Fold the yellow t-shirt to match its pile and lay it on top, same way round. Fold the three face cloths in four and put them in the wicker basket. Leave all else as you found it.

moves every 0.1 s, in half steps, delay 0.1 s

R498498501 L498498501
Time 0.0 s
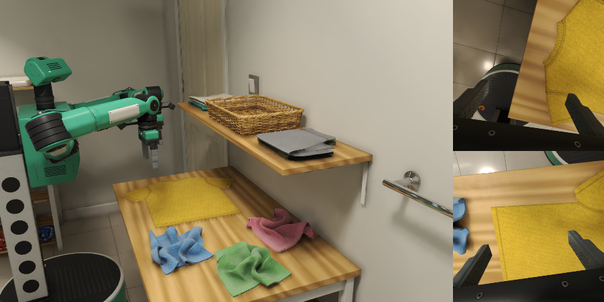C517 R426620594500600501455499589110e372568517 L415625688501600500544500410110e368589767

R498496501 L498496501
R498490500e502494500 L498492501e500494498
R496484499e502486500 L498484500e500486498
R496476501e502478500 L496476499e502480499
R496470501e504472501 L496470501e502474499
R498464501e504466501 L498464501e500466500
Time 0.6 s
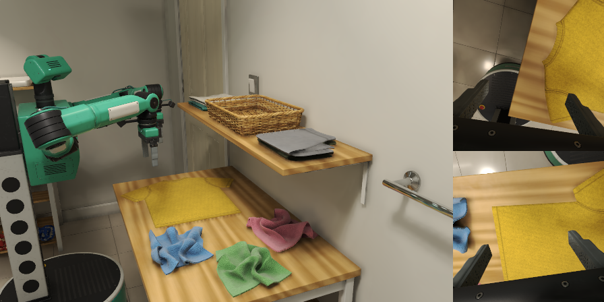C517 R426617594500600501455499589110e372565517 L415622688501600500544500410110e368586767

R498458501e504462501 L498458501e500462498
R498452500e502460500 L498452501e500458498
R498448500e502458500 L498448501e501456496
R496452501e504458501 L498452500e500458498
R496456501e504458501 L496456499e502458499
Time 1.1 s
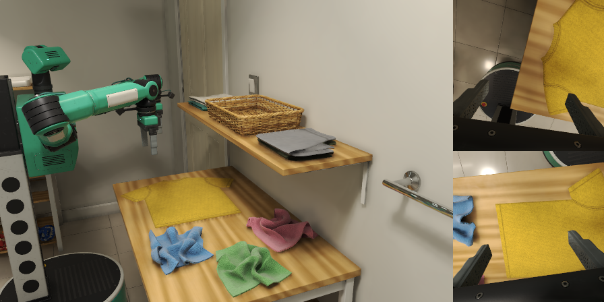C517 R426606594500600501455499589110e372555518 L415611689501600500544500410110e368576767

R498456501e502456500 L496456501e500458498
R498454500e502458500 L498456501e500460498
R498454500e504458501 L498456501e500460498
R496454501e504458501 L498454501e500458498
R496458501e504460501 L498458501e500460498
